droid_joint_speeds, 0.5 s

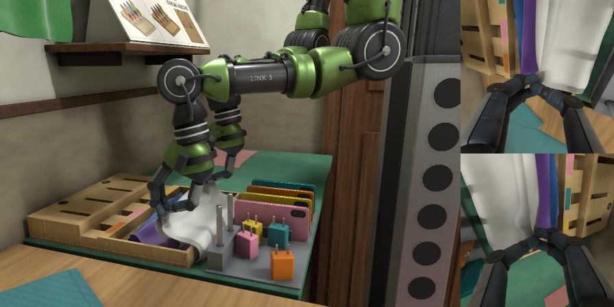R joints -52 12 73 12 -91 63, 399 128 87, 43 -9 -90, 87 -19 44, 0, tips 0 -5 141, 12 4 144, -12 3 144. L joints 18 -6 94 -7 -100 -30, 437 319 86, 43 -9 -90, -88 18 -44, 0, tips 0 -3 139, 12 -7 144, -12 -5 143. Torso joints 803. Base. Camera 251 915 350, 11 -96 -25, -99 -11 -1

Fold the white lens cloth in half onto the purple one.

[0.09, 0.09, -0.23, 0.01, 0.11, -0.12, 1.00, 0.000, 0.000, 0.000, 0.000, 0.000, 0.000, 0.000, 0.000, 0.000, -0.06, 0.14, -0.24, 0.01, 0.08, 0.08, 1.00, 0.000, 0.000, 0.000, 0.000, 0.000, 0.000, 0.000, 0.000, 0.000, 0.000, 0.000, 0.000, 0.000]
